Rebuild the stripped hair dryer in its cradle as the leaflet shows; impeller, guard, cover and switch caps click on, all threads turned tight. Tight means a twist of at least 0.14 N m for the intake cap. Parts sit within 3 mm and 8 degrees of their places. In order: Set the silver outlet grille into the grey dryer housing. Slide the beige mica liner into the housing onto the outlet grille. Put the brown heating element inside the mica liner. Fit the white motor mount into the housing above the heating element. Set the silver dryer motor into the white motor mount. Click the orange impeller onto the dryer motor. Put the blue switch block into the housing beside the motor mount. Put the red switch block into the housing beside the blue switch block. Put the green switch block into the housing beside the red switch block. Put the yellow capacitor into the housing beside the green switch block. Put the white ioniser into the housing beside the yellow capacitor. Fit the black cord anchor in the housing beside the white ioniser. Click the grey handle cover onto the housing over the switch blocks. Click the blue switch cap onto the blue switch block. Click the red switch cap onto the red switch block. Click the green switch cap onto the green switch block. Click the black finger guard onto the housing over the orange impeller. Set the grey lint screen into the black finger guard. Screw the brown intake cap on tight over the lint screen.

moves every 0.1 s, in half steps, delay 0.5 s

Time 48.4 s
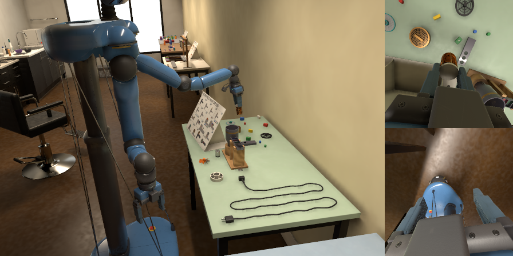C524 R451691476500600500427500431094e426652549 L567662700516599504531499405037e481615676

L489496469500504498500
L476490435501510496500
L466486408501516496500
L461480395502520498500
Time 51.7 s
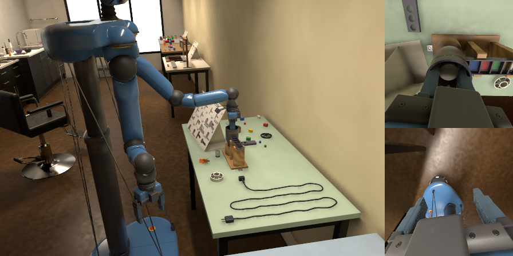C524 R450691476500600500427500431094e426652549 L550684647500600500497500400037e470629652

hold
L500498500500500500510
L500498500500500500505
hold
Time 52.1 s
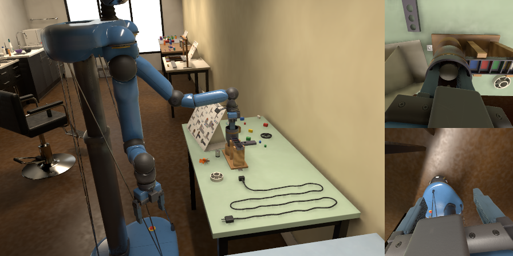C524 R450691476500600500427500431094e426652549 L550684647500600500497500400037e470630652

hold
hold
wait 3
L498470500
L497440496500502500510
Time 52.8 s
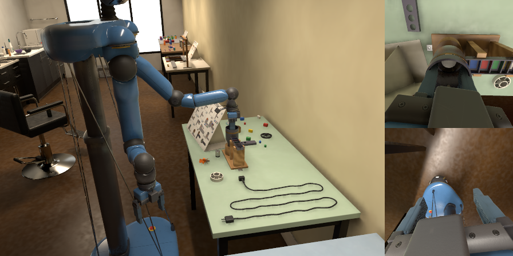C524 R450691476500600500427500431094e426652549 L550683647500600500497500400042e470630652

L488438476500504500500
L476454449500508500500
L461480421500514500500
L452504398500518500500
L449526391500522500500
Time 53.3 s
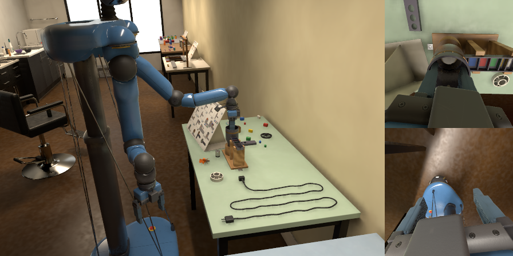C524 R450691476500600500427500431094e426652549 L550679647500600500497500400042e470630652

L451542392500524500500
L456556398498526500500
L457566403498526500500
L460574409498526500500
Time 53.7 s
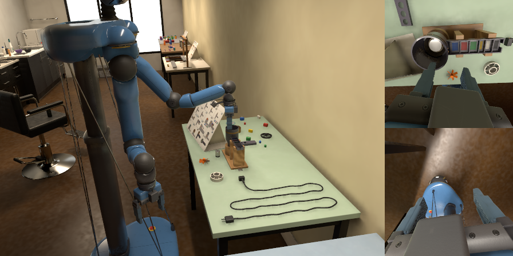C524 R450691476500600500427500431094e426652549 L542672630501600500487500401052e466633645

L462580413500524500500
L465584416500522500500
L470588424498520500500
L477586443498516500500
